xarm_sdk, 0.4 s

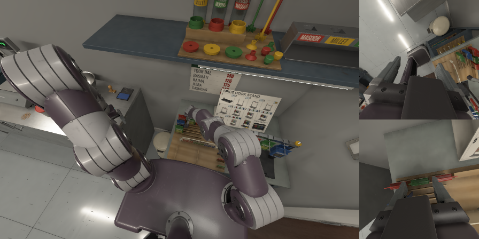R 576 58 140, 47 0 -88, 0 -100 0, 67. L 254 422 391, 0 1 -100, 76 -65 0, 94. Base. Camera 9 19 981, 52 12 -85, 24 -97 0
right.set_servo_cartesian([576.2, 57.7, 139.5, 179.7, -27.8, 0.1])
right.set_gripper_position(604)
left.set_servo_cartesian([253.7, 422.4, 391.5, -179.9, -0.4, 49.5])
left.set_gripper_position(850)
base.move(0.0, 0.0, 0.0)

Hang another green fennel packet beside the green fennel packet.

right.set_servo_cartesian([575.1, 57.1, 112.2, 179.8, -28.3, 0.0])
left.set_servo_cartesian([254.0, 422.7, 391.3, -179.9, -0.4, 49.5])
